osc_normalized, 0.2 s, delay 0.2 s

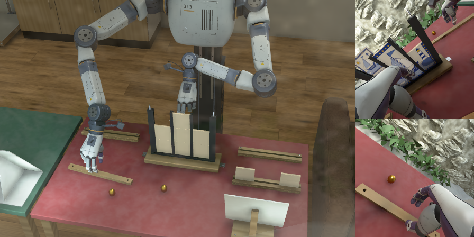R 655 -328 61, 0 0 -100, 99 -13 0, 38, tips 15 20 125, 24 73 125, 6 74 125, -10 40 66, -21 39 60. L 371 -22 160, 0 0 -100, -100 0 0, 96, tips 17 7 125, 24 -106 124, 6 -103 126, -10 -39 65, -21 -38 57. Base. Camera 1880 337 1419, -74 -19 -64, -22 97 -4

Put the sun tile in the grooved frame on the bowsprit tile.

[0.000, 0.000, -0.075, 0.000, 0.000, 0.000, 0.22, 0.000, 0.000, 0.000, 0.000, 0.000, 0.000, 0.000, 0.000, 0.000, 0.000, 0.000, 0.000, 0.000, 0.000, 0.000, 0.009, 0.083, -0.006, 0.000, 0.000, 0.000, -0.64, -0.005, -0.079, 0.006, 0.000, 0.075, 0.005, 0.001, 0.072, 0.000, 0.000, 0.000, 0.000, 0.000, -0.007, 0.010, 0.000, 0.000, 0.000]
